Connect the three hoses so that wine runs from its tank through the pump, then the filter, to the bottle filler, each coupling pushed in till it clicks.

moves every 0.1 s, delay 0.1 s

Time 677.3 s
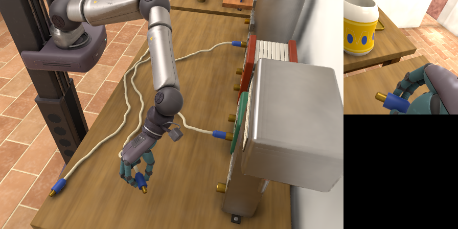C545 R478674353510595471410496456019t515531624i523565625m506565625r490543556l478542551e484600466

R539505510500475498500
R539505510501475498500
R539506510501475499500
R539505510501475499500
R539506510501475499500
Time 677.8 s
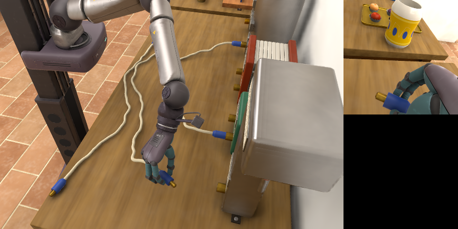C545 R495676357521595478432498427019t515531624i523565625m506565625r490543556l478542551e484594471

R539509507501475498500
R538514504501476498500
R536518500500478498500
R530520497500481499500
R523518496500486499500
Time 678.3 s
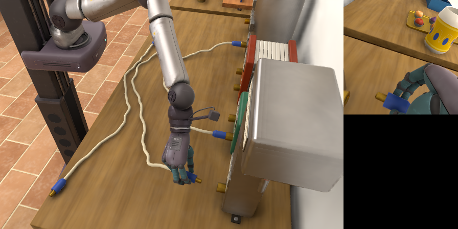C545 R512681360528595488461500408019t515530624i523565625m506564625r490543556l478542551e481590467

R515514496501491500500
R508507498501495499500
hold
Ri499486495m500489496
hold
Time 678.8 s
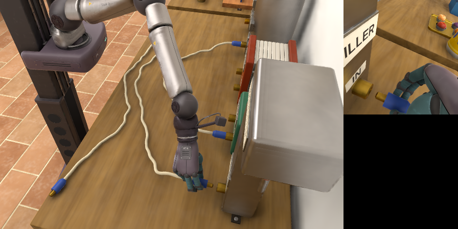C545 R519687359530595493474501403019t515530624i523565625m506564625r490543556l478542551e480592460

hold
hold
hold
R498500500
hold
hold
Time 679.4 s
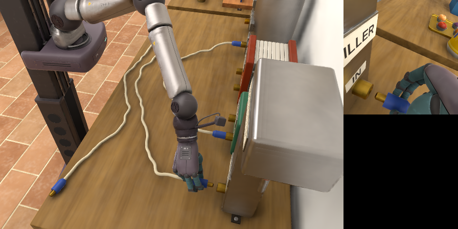C545 R519687359531595493474501403019t515530624i524564625m507564625r490543556l478542551e480592460

R502501500
R506502499
R508501498
R508500497
R506499497
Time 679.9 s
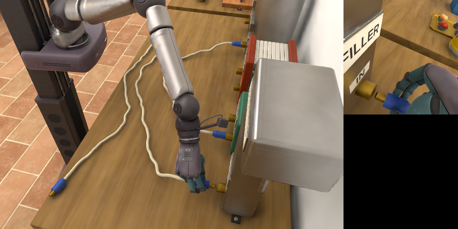C545 R521688358531595493475501403019t515530624i524564625m507564625r490543556l478542551e481594460

R506499498
R506499499499501500500
R507499500499502500500
R508499501500504500500
R510499501500505499500
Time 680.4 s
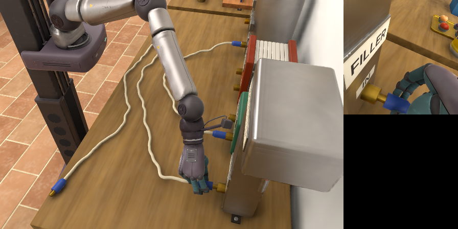C545 R523688357530595492473500404019t514530624i524564625m507565625r490543556l478542551e481596460

R512499501500505499500
R513499502500505499500t506525491i498488496m499488495
R512498502500504500500
R514498502499504500500
R515498502499504499500
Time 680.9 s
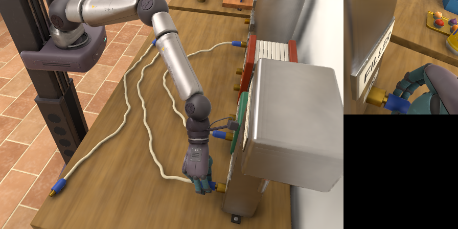C545 R526688357529595489465500406019t512531623i524564625m506565625r490543556l478542551e483602462

R516498502499503499500t509525491
R515498501500500499500t506525491
R514498500500496499500
R510500499500495499500
R506500500500494498500
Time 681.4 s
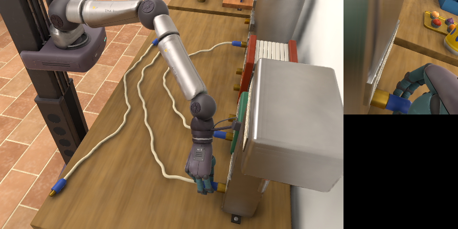C545 R527687357528595489463500407018t510531623i523564625m506566625r490543556l478542551e483604461

R502500501500494498500
R499500501500493498500
R498501501499493499500
R497501501
R497501501500496500500
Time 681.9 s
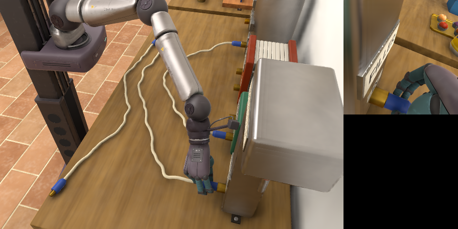C545 R527687357530595491471500404019t514531624i524564625m506565625r490543556l478542551e482600461

hold
Rt502525490m500489495
R499500501
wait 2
Rt500513496i499494498m499494498
Rt500499500i500499500m500499500
Rt500498500i500502500m500502500
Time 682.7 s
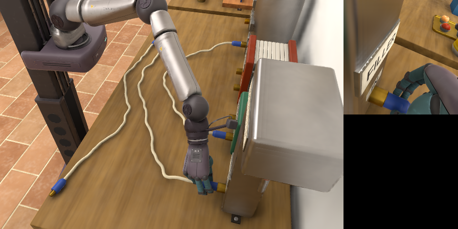C545 R527687357530595492473500404020t514530624i524565625m506565625r490543556l478542551e482598460

R499499501t500496500i500504500m500504500
R498494501499501500500t500489500i500511500m500511500r500499502l500499501
R496487502499503500500t500488500i500511500r501497503l500500503
R493474502499507500500t500492500i500506500m500506500r500499505l500499503
R488464503500510501500t500498500r500499503l501498506
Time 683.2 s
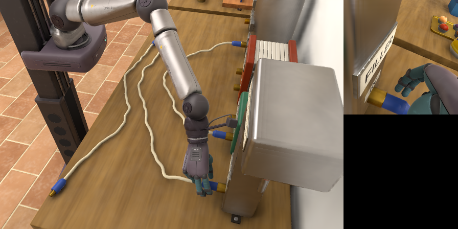C545 R525684357530595490470500405044t514517624i524576625m507576625r490541559l478541554e482597462

R477461505500515501500r500501505
R463465505499520501500r500499505l500500503
R449478505499523501500l500500502
R440489505499525501500r500500502
R434498504499525502500r500500501
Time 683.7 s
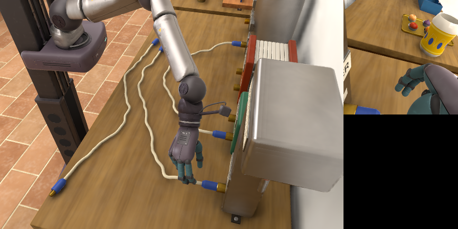C545 R510672359525595482445499417043t514518624i524576625m507576625r490540565l478539559e483591470

R432500504499525502500
R431501504499525502500
R432502504500525501500e504509505
R432502504500525501500e503509501
R432502504500525502500
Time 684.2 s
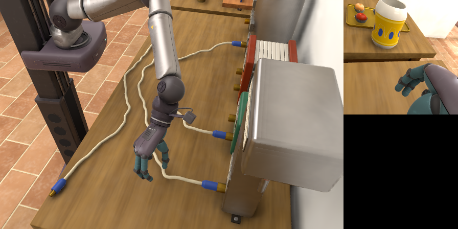C545 R481673360515595474419497442043t514518624i524576625m507576625r490540566l478539559e484593473

R432502504499525502500
R432502504499525502500
R432502504499525502500
R432502504500525502500
R432501503500526502500
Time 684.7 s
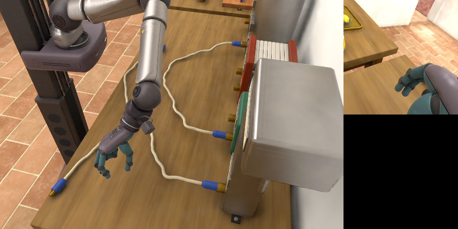C545 R453674361502595469404494474043t514518624i524576625m507576625r490540566l478539559e484597469

R432502503499526501500
R433503503499525501500
R434505503499525501500
R438513503500524502500
R444522503500523502500
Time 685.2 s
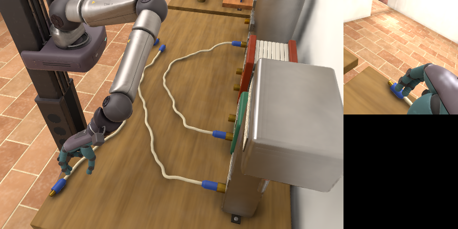C545 R425676361489595470401492511043t514518624i524576625m507576625r490540566l478539559e481601457

R456532502500520502500
R468535502500517501500
R479532502500512500500
R487524502500508500500
R493514502
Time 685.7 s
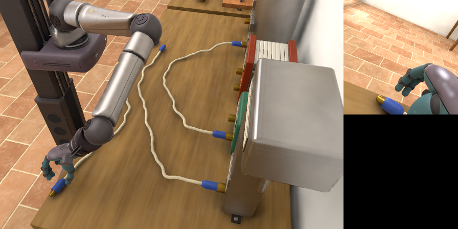C545 R411689362481595474406491533043t514518624i524576625m507576625r490540566l478539559e477611446

hold
R498501501
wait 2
R498500501500502500500
R497502501500504500500
R494505502500506500500t501507499i499497500m500497499
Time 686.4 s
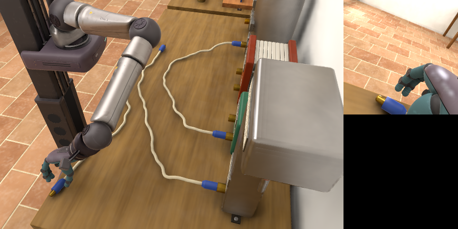C545 R410691362481595474407491535043t514518624i524576625m507576625r490540566l478539559e477612445

R493509503499508500500t501504500i500496500m500496500
R494513503499507500500t500503501m500496501
R495516502499505500500t500502501i500496501m500496501
R497515501t500500501i500499500m500499500
R498513501t501507499i499496500m500496499r500500499
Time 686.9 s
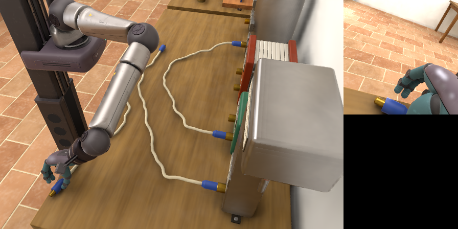C545 R408696363478594475411491544033t515523624i524571626m507571626r490540566l478539559e475617441

R499508502t500501500i500499500m500499500r500500501
R499504502t500507498i500496499m500496499r500500499
Rt499499500i501500500m500500501r500500501
Rt500503500i500496500m500495500
hold
